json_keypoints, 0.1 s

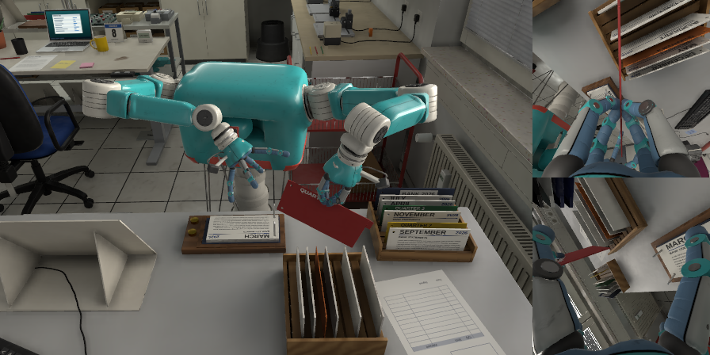R 404 138 980, 21 67 -71, -91 -13 -39, 126, tips 0 -95 108, 94 0 109, 0 95 109, -96 0 108. L 487 315 1004, -2 -30 -95, 85 50 -18, 1, tips 0 7 123, 8 0 122, 0 -8 122, -7 0 123. Base. Camera 1230 325 1583, -80 -17 -57, -19 98 -2
{"right": {"points": [378.6, 56.6, 1065.0, 470.4, 147.0, 1008.9, 337.5, 128.1, 951.3], "thumb": [0.0, -94.9, 107.6], "index": [93.8, 0.0, 109.5], "middle": [0.0, 95.0, 108.7], "ring": [-95.6, 0.0, 108.5]}, "left": {"points": [490.0, 351.4, 1118.0, 496.3, 320.5, 1001.7, 478.3, 309.8, 1005.5], "thumb": [0.0, 6.8, 122.8], "index": [8.4, 0.0, 122.1], "middle": [0.0, -8.0, 122.1], "ring": [-7.1, 0.0, 122.9]}, "base": [0.0, 0.0, 0.000]}

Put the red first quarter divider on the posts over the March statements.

{"right": {"points": [384.5, 56.6, 1060.8, 470.6, 157.8, 1015.1, 342.9, 131.3, 949.3], "thumb": [0.0, -95.4, 107.4], "index": [94.8, 0.0, 108.6], "middle": [0.0, 94.9, 109.2], "ring": [-96.0, 0.0, 108.2]}, "left": {"points": [477.0, 342.8, 1116.9, 483.5, 304.2, 1003.1, 464.3, 299.1, 1005.5], "thumb": [0.0, -3.1, 117.1], "index": [-3.4, 0.0, 115.1], "middle": [-2.0, 6.0, 114.1], "ring": [4.9, 0.0, 115.9]}}
